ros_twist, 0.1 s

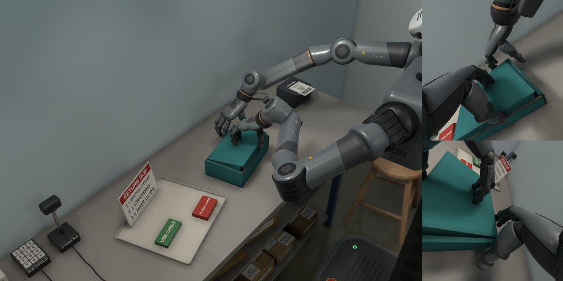R 663 136 61, 1 1 -100, 34 94 1, 89, tips 17 -7 124, 28 98 125, 6 100 125, -17 100 121. L 548 193 100, 2 1 -100, -99 -17 -2, 78, tips 16 0 123, 28 -93 124, 6 -95 123, -16 -89 121. Camera -163 1241 1165, 50 -58 -64, -78 -62 -4

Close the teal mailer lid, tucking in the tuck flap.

right_twist: {linear: {x: 0.000, y: 0.001, z: 0.000}, angular: {x: 0.00, y: 0.00, z: 0.00}}
right_gripper: {position: 0.089}
right_thumb: {thumb_x: 0.000, thumb_y: 0.000, thumb_z: 0.000}
right_index: {index_x: 0.000, index_y: 0.000, index_z: 0.000}
right_middle: {middle_x: 0.000, middle_y: 0.000, middle_z: 0.000}
right_ring: {ring_x: 0.000, ring_y: 0.000, ring_z: 0.000}
left_twist: {linear: {x: -0.023, y: -0.003, z: -0.013}, angular: {x: -0.05, y: 0.13, z: -0.02}}
left_gripper: {position: 0.073}
left_thumb: {thumb_x: 0.000, thumb_y: 0.000, thumb_z: 0.000}
left_index: {index_x: 0.000, index_y: 0.000, index_z: 0.000}
left_middle: {middle_x: 0.000, middle_y: -0.019, middle_z: 0.000}
left_ring: {ring_x: -0.003, ring_y: 0.011, ring_z: 0.001}
